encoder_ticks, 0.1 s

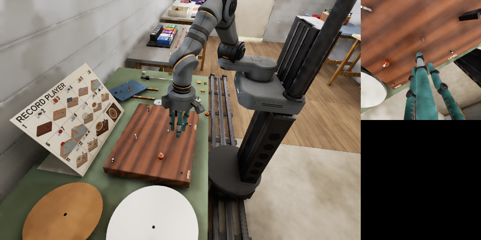R joints 2 -63 38 96 -15 54 39, 414 339 115, 1 0 -100, 14 -99 0, 38. Torso joints 742. Base. Camera 370 890 651, 5 -75 -66, -99 -12 6
2072,1335,2476,3140,1879,2660,2491,38,742,0,0,2048

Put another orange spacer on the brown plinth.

2147,1255,2419,3274,1906,2577,2519,38,743,0,0,2048
